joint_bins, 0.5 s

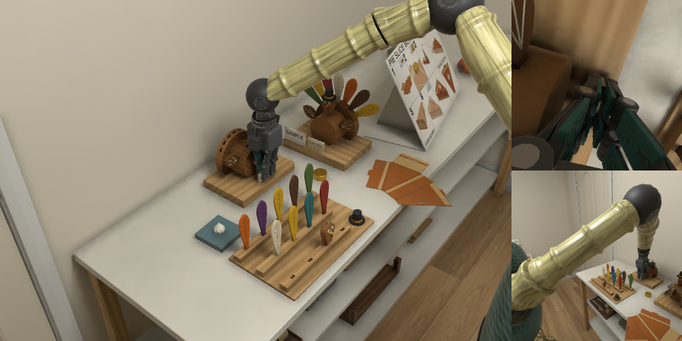R joints 131 31 23 88 -46 -57 123, 827 -338 53, -1 0 -100, -98 18 1, 4. Torso joints 464. Base. Camera 201 707 966, 43 -68 -60, -86 -51 -4

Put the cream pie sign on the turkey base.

128 128 128 128 128 128 128 36 128 128 128 128
